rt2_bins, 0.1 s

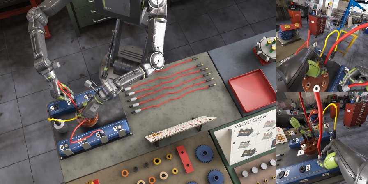R 616 -69 125, -14 67 -73, 98 19 -1, 4, tips 15 33 124, 16 60 126, 7 45 62, -10 43 55, -22 42 51. L 690 20 174, 6 -69 -72, -100 -10 1, 2, tips 14 -34 125, 17 -57 126, 7 -45 63, -10 -43 55, -23 -41 47. Base. Camera 1011 454 1458, -37 -13 -92, -34 94 0

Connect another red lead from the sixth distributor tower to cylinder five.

0 128 128 128 128 128 128 255 128 128 128 128 128 128 128 128 128 128 128 128 128 128 128 128 128 128 128 128 128 255 128 127 128 128 129 128 128 128 128 128 128 128 128 128 128 128 128 128
